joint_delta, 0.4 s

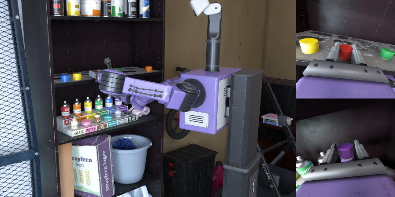R joints 86 28 72 90 -45 100 80, 704 -152 1026, 95 -29 12, -29 -96 0, 55. L joints 114 52 67 117 -18 54 93, 641 120 1177, 95 -29 7, -29 -96 0, 38. Torso joints 727. Base. Camera -499 1412 1422, 52 -83 -22, -85 -53 0

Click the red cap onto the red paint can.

R534548485660468619419500 L519585491599452551480491 T502
